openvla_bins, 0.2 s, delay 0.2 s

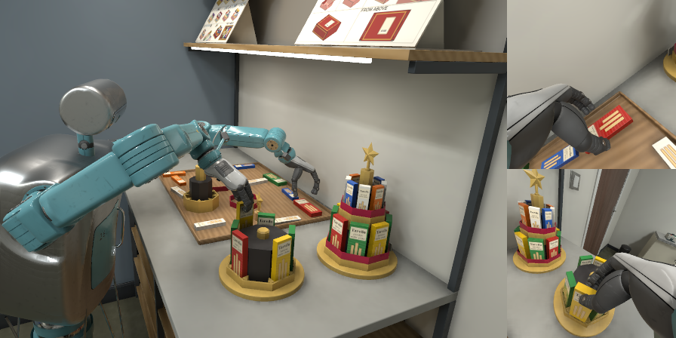R -22 93 970, 31 79 53, 60 27 -75, 11, tips 16 31 124, 21 56 126, 5 57 125. L 187 83 1319, 5 99 15, -93 10 -36, 61, tips 15 -8 125, 21 -84 125, 4 -85 125. Base. Camera 568, 3 -95 -32

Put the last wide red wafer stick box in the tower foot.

128 128 128 128 128 128 0 128 128 128 128 128 128 128 128 128 128 129 128 127 127 128 162 128 128 128 128 128 128 128 128 128 128 128 128
